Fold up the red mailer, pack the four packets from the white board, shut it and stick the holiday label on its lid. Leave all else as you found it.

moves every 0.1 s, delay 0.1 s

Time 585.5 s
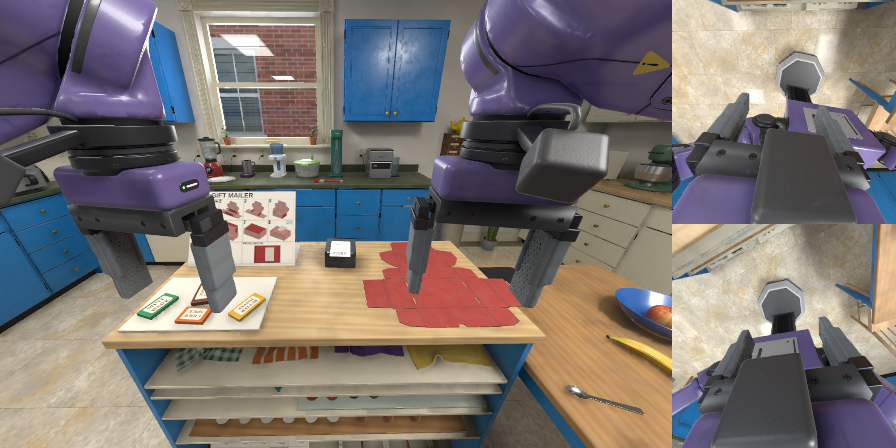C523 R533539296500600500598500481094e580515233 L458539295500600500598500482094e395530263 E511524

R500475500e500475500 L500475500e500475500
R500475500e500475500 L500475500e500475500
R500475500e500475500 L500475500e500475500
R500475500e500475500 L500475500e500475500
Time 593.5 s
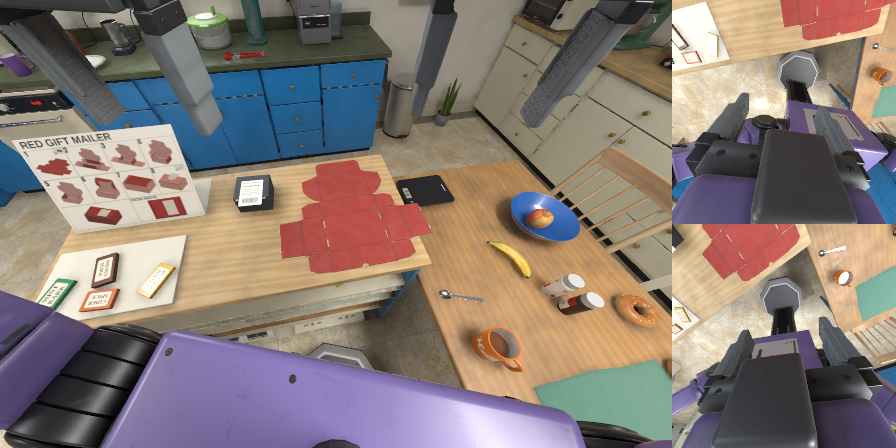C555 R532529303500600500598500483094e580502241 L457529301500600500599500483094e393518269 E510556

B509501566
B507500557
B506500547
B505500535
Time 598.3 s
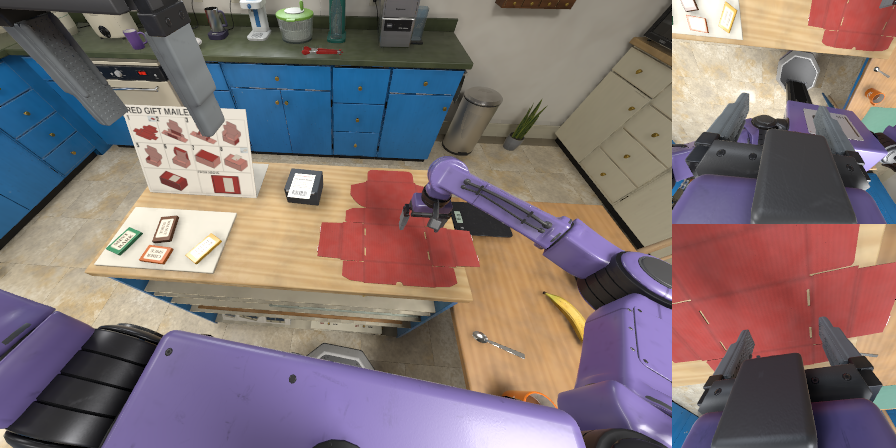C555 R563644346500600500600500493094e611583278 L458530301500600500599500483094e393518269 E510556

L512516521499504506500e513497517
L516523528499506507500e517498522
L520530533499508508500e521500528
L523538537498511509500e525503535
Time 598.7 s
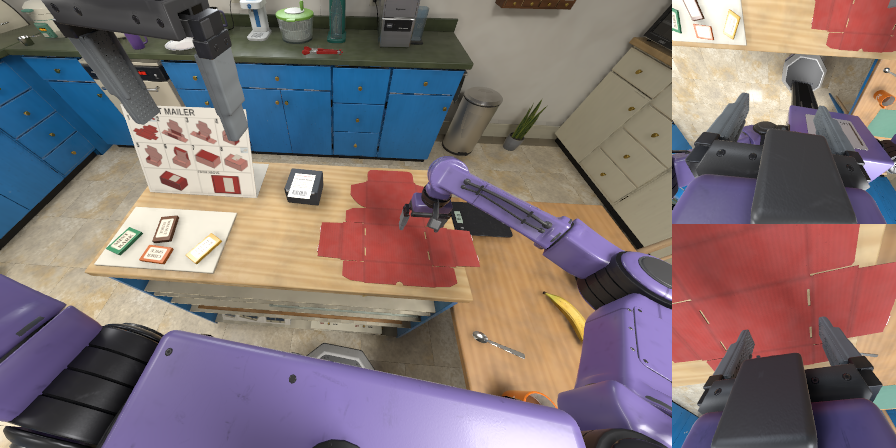C555 R563644346500600500600500493094e611583278 L461535308493600499597506479094e398517275 E510556

L527546540498514510500e529507541
L531554541498517510500e532512546
L536562541498520509500e535520549
L540570538497522508500e538527550
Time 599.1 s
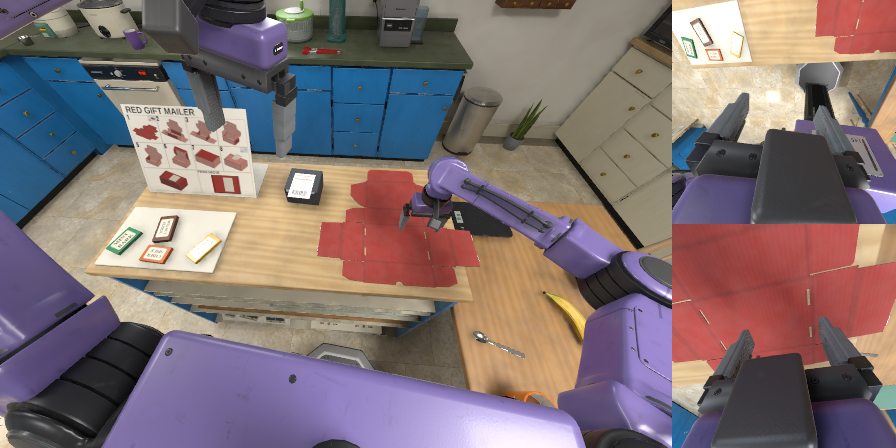C555 R563644346500600500600500493094e611583278 L470550321481598498592517463094e407519289 E510556

L544578533497525507500e540535550
L548584527497528504500e540543547
L551587519497531502500
L554589510496532499500
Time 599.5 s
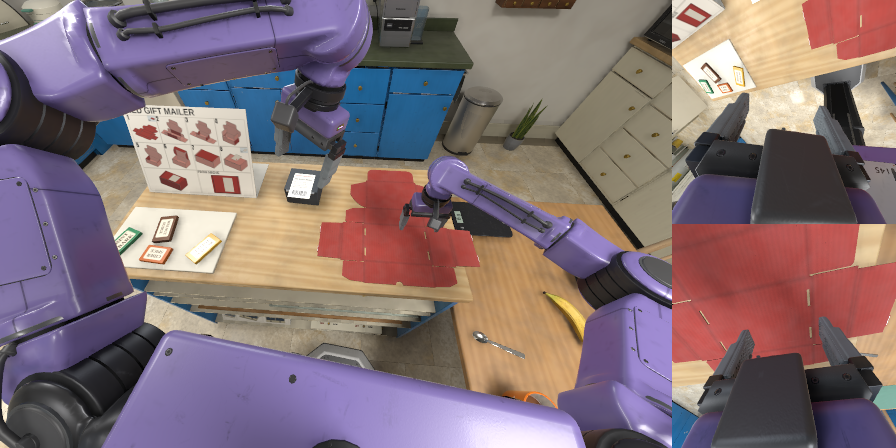C555 R563644346500600500600500493094e611583278 L485576334471596500575523438094e422530306 E510556

L556588500495533497500
L557586491495533494500
L557580483495532492500
L556573476496530490500e529562511
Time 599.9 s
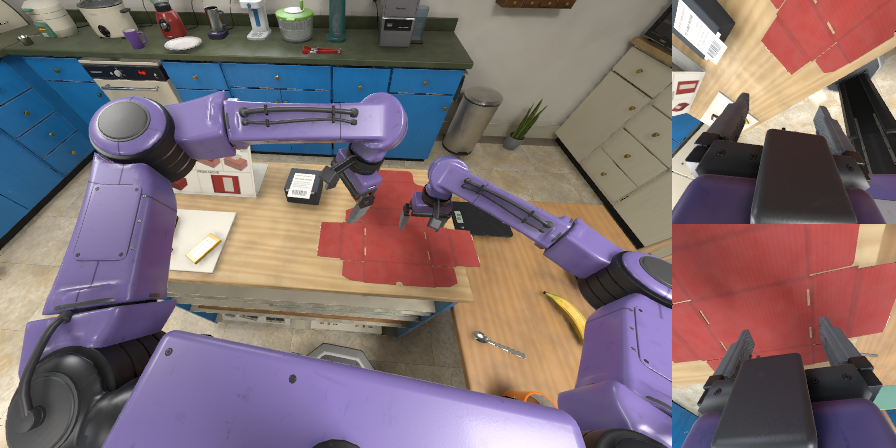C555 R563644346500600500600500493094e611582278 L507611335475597505541516410094e439555319 E510556

L553564471496528489500e528561506
L549555469496525489500e524558500
L544545469497521489500e521548497
L538536471497518490500e516540495
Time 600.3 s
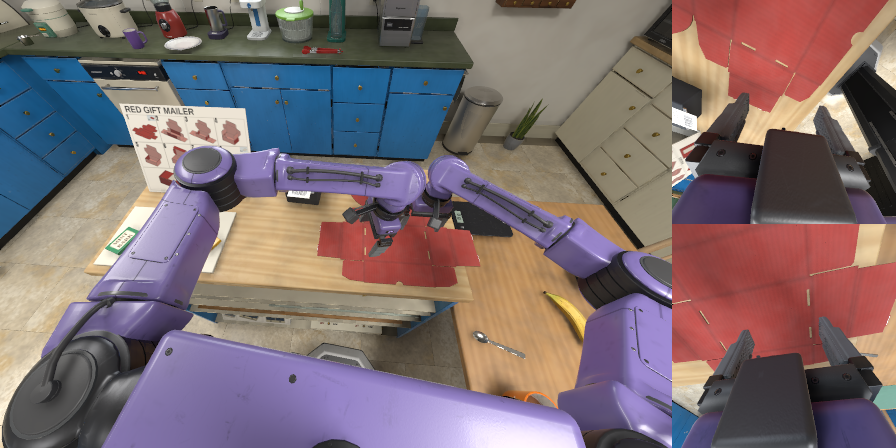C555 R563644346500600500600500493094e611583278 L523631326486599506514508401094e447571321 E510556

L531528474498514491500e514535494
L524518480498511493500
L515512487499507495500
L508506493
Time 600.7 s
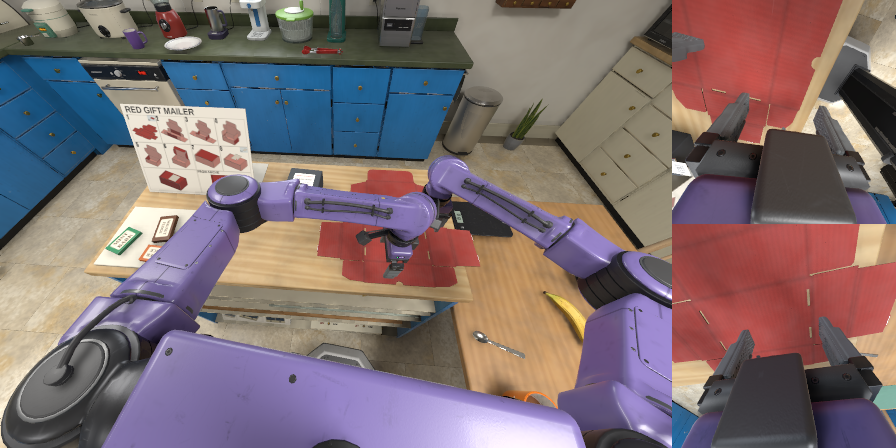C555 R563644346500600500600500493094e611582278 L535642317497600504496504400094e453584319 E510556

hold
hold
hold
R500513500 L499509499
R500527500 L499519499500500499496
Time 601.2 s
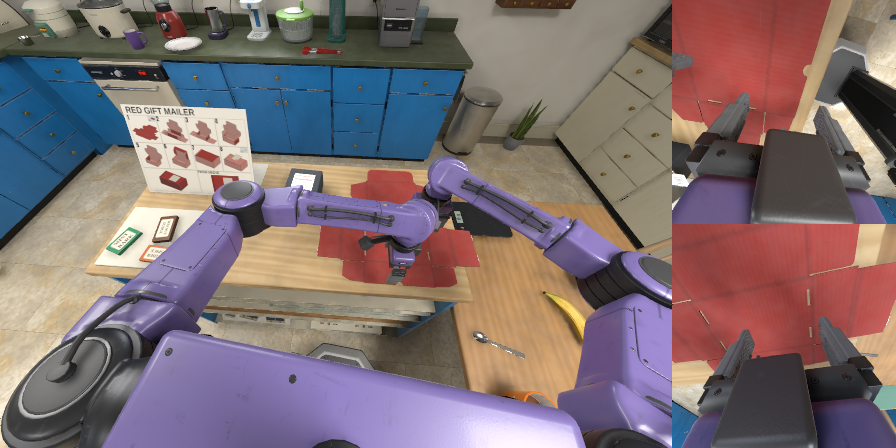C555 R563644346500600500600500493094e611583278 L537644315500600504493504400094e453585318 E510556

R499538500 L499526499e499518496
R499537501501500499500 L499527500e499517496
R499531501 L499527499501500500500e500517495
R500524500 L499525499e500513496
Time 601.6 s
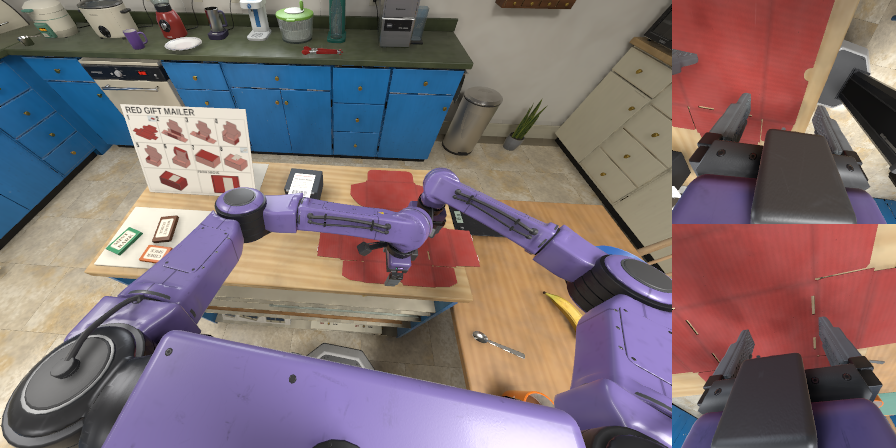C555 R562655346500600499600500492094e610587278 L537651315501600504493504400090e453590317 E510556

R500518499 L499517498e500510497
R500514499
R500509500 L500502500
hold
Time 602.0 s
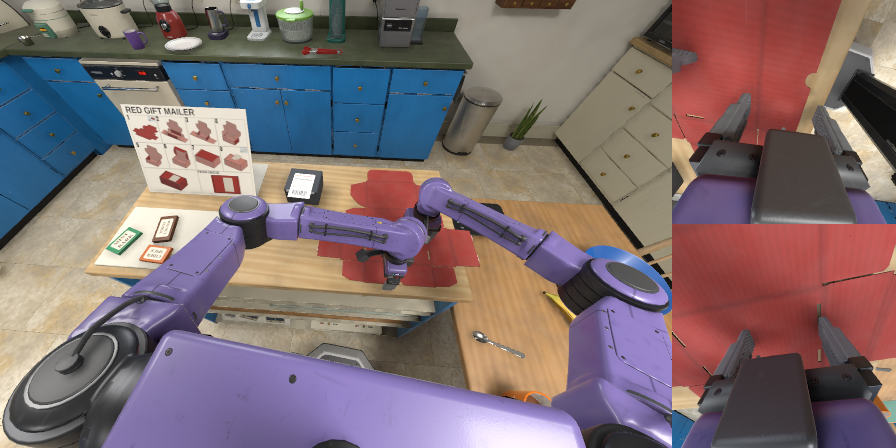C555 R562661346500600501600500493093e609590278 L537658315500600505493505400090e453594316 E510556

hold
hold
hold
hold
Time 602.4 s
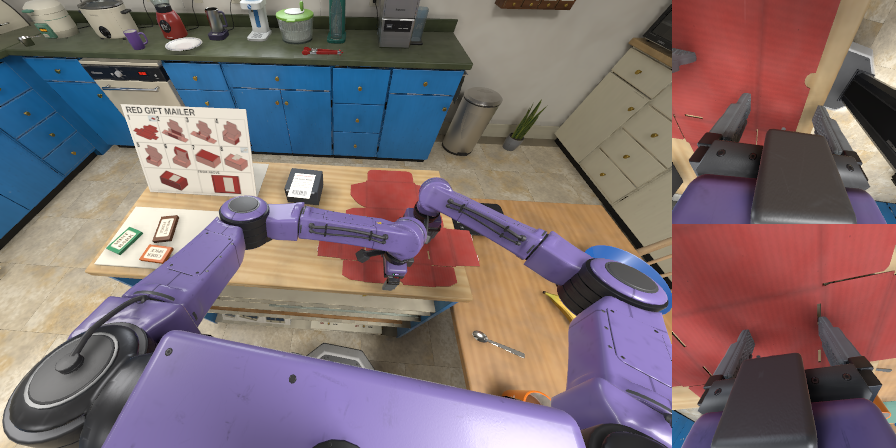C555 R563661347500600501600500493093e609590279 L537658315501600505493505400090e453594317 E510556

hold
hold
L500501503
hold
hold
L501500502
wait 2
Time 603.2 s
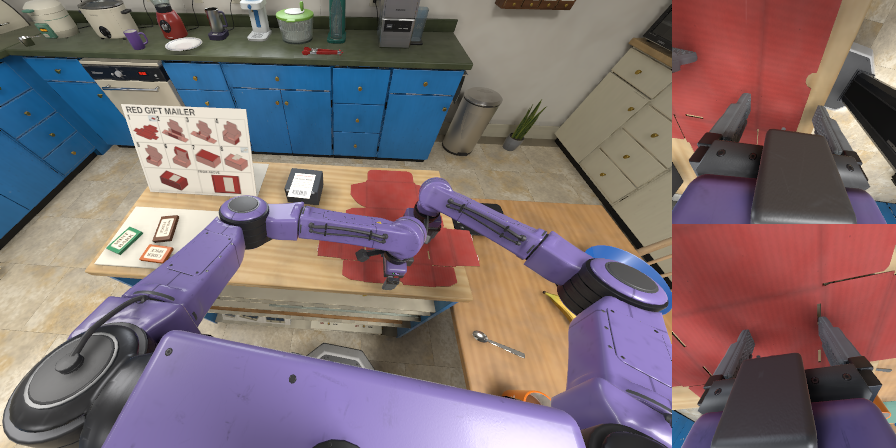C555 R563661347500600501600500493093e609590279 L537658316501600505493505400090e453594317 E510556

R500511500 L500506503
R500512500 L500512505
R500513500 L500514506
L500512507
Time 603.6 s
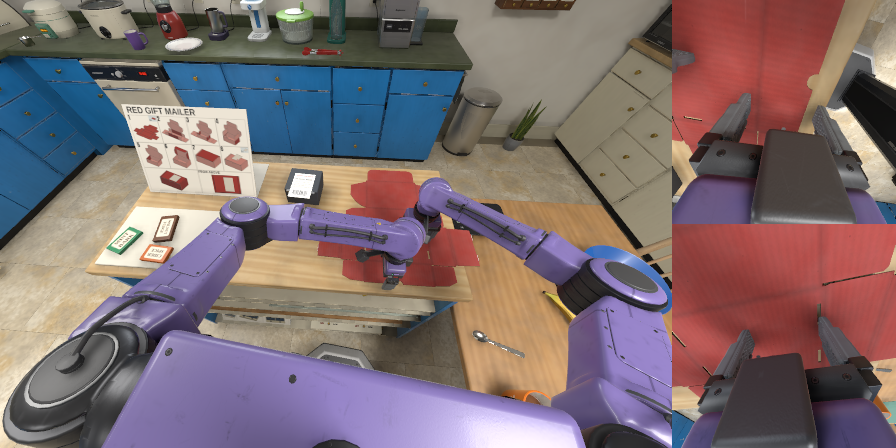C555 R563661347500600501600500493093e609590279 L537661317500600505493505400090e454595317 E510556

L501507508
L501504509e500505498
L501504512
L501503514
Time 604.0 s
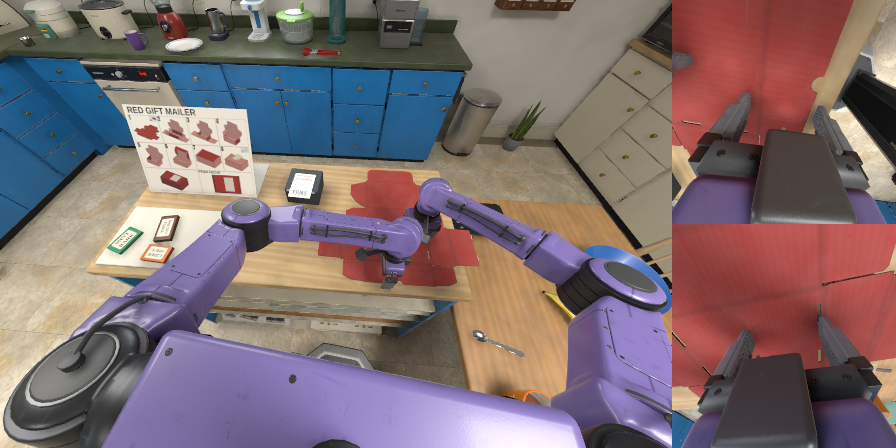C555 R563662347500600501600500493093e609590280 L537662318500600504493504400090e454595317 E510556

L501502512
L501501510
L501497507
L501492507
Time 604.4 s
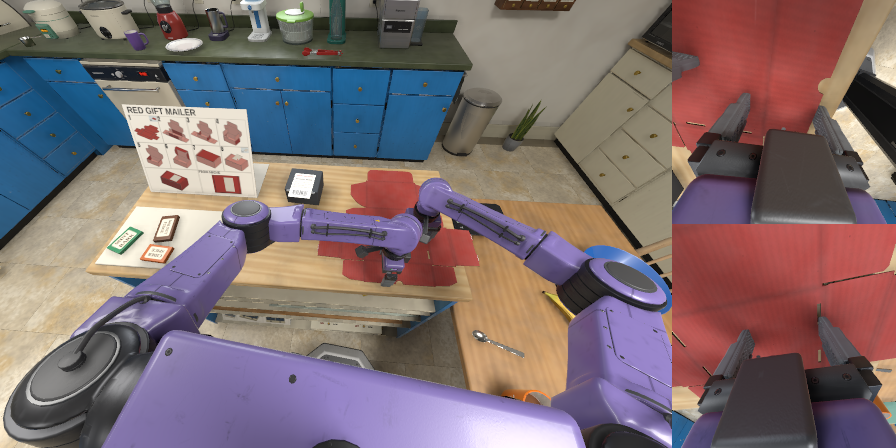C555 R563662347500600501600500492093e609590280 L537662320500600503492503400091e454596316 E510556

L501486508
L502483510
L502483512
L502485511e499494502
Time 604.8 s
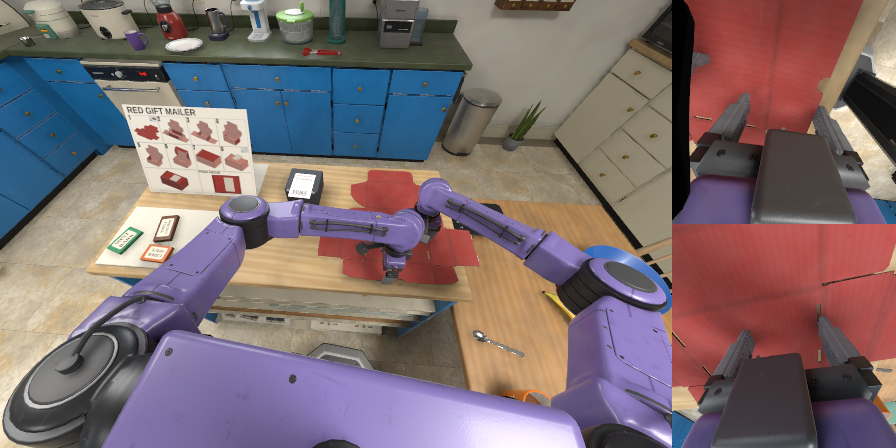C555 R563662347500600501600500492093e609590280 L537657320500600504492504400091e454594317 E510556

L501497498502500500500
L499509486503500500500
L499520485505500500500
L500522493505500499500e499510497
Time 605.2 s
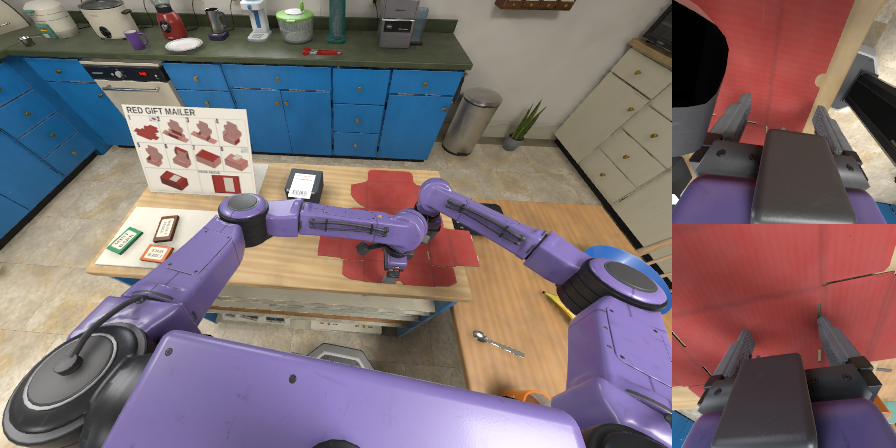C555 R563662347500600501600500492093e609590279 L537656319501600507493507401090e453592317 E510556

L501516504505500499500e500509497
L501505510505500499500
L501494512506500500500
L501489510508500500500
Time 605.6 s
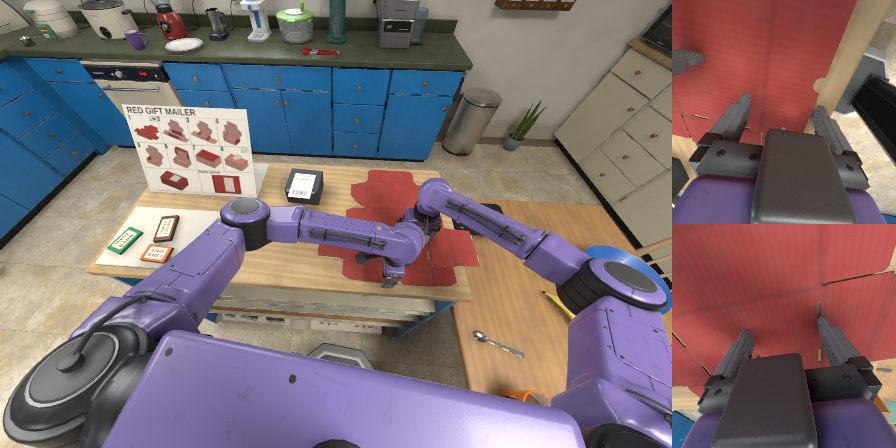C555 R563662347500600501600500492093e609590279 L537660319502599514493514401090e453595317 E510556

L501482508509500499500
L501478508510500499500e500487504
L499475513511500499500e497485505
L497476517511500500500e495485505
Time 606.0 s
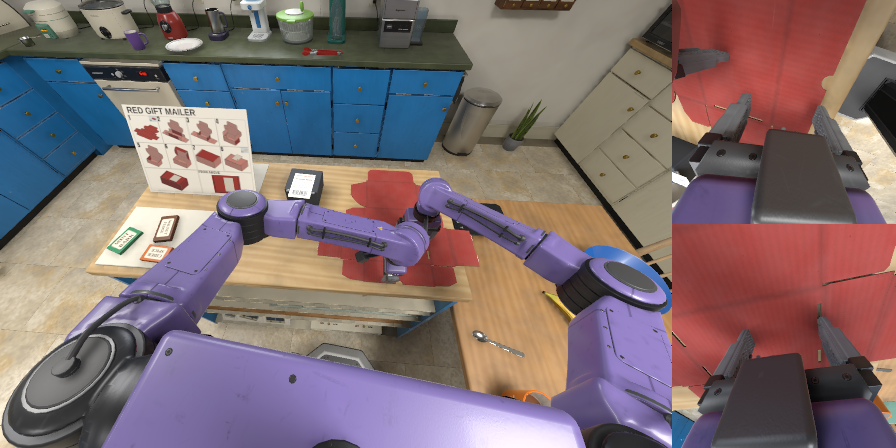C555 R563662347500600501600500492093e609590279 L537654321503597525493525403090e453591318 E510556

L493479525508499500500e491487505
L491484528505499500500
L489491527502500500500
L489498523501500500480
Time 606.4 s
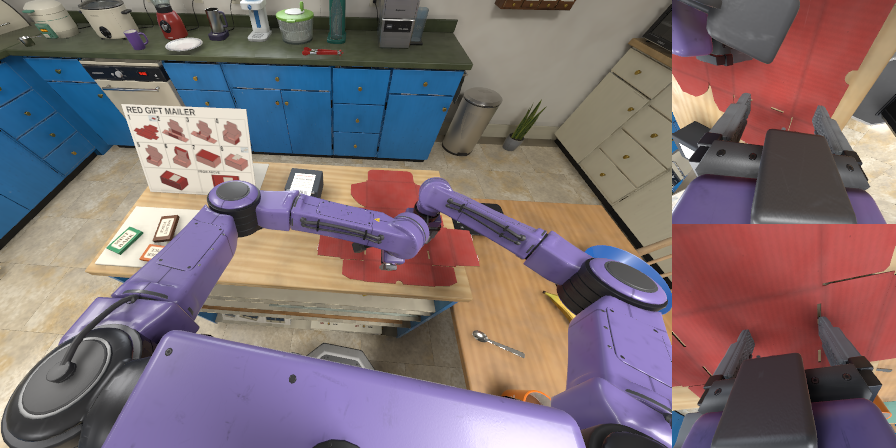C555 R563661347500600501600500492093e609590279 L534646330503594535494535406090e449585320 E510556

L493504519501500500500
L497507518502500500464
L500511518e499509498
L501514518500500500488
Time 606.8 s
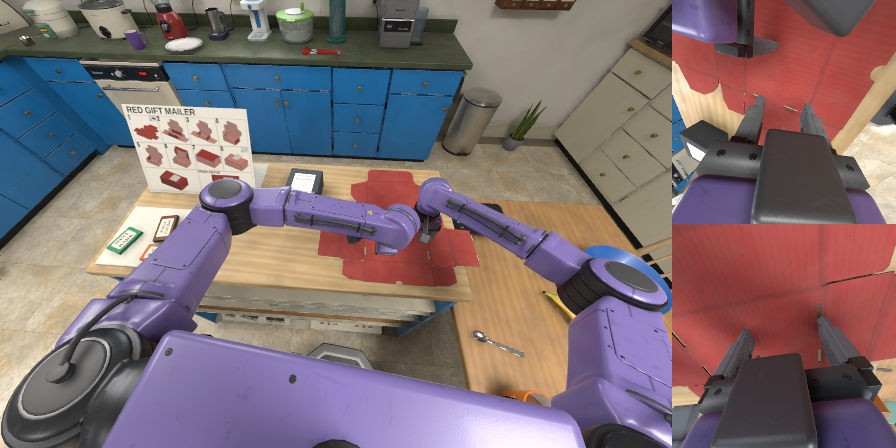C555 R563661347500600501600500492093e609590279 L532647336503593536493536407052e447586320 E510556

L501516515
L501517511500500500490
L501515509
L501512507
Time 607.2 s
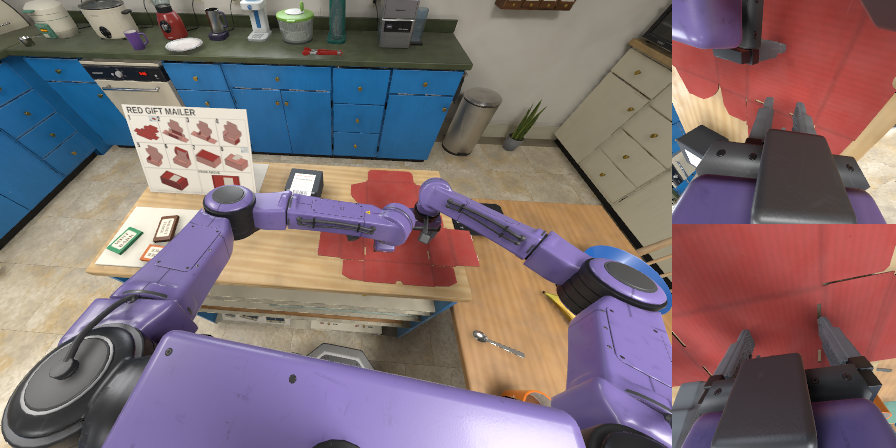C555 R563662347500600501600500492093e609590279 L532652339503593536494536407030e448589319 E510556

L501508506
hold
hold
hold
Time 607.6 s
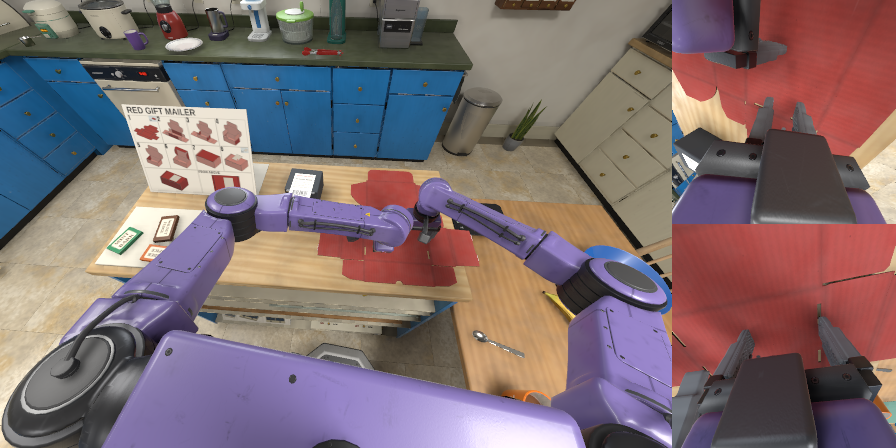C555 R563662347500600501600500492093e609590279 L532654341503593537494537407030e448590319 E510556

hold
hold
L501502503
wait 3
L500498481494500500500e499501500
L500496460489500501515e499500500
L503497448484501501500e503500500
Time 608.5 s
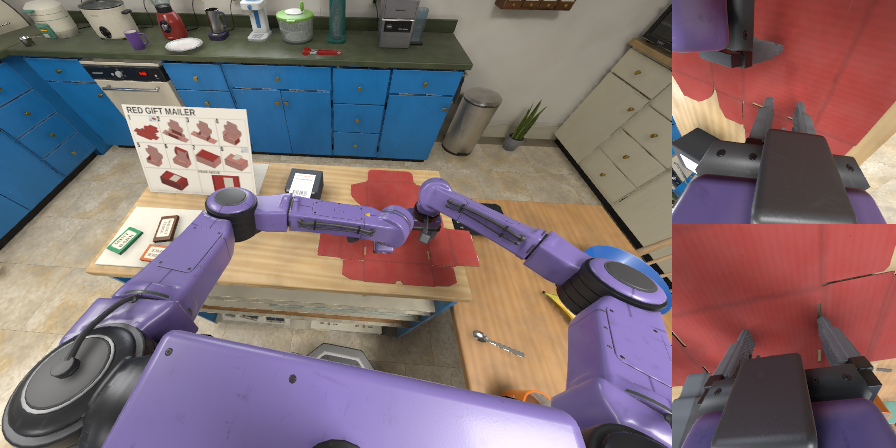C555 R563662347500600501600500492093e609590279 L532654337503594533494534406032e448590319 E510556

L506503452483501502520e508503498
L511511462482500502500e513508496
L514518471482500502525e516514493
L512522484487500501500
